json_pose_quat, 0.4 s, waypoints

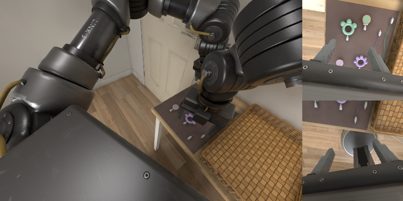R 330 13 201, 3 0 -100, -2 -100 0, 90. L 577 45 160, 26 -13 -96, -45 -89 -1, 76. Base. Camera 112 41 534, 51 33 -79, 55 -84 0
{"right": {"position": [0.330, 0.013, 0.201], "rotation": [0.001, 1.000, -0.010, 0.016], "gripper": 0.090}, "left": {"position": [0.577, 0.045, 0.160], "rotation": [0.032, 0.962, -0.231, 0.144], "gripper": 0.076}, "base": [0.000, 0.000, 0.000]}

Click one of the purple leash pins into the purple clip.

{"right": {"position": [0.403, -0.017, 0.157], "rotation": [0.008, 0.993, -0.063, 0.102], "gripper": 0.029}, "left": {"position": [0.561, 0.062, 0.137], "rotation": [0.060, 0.848, -0.517, 0.099], "gripper": 0.053}}
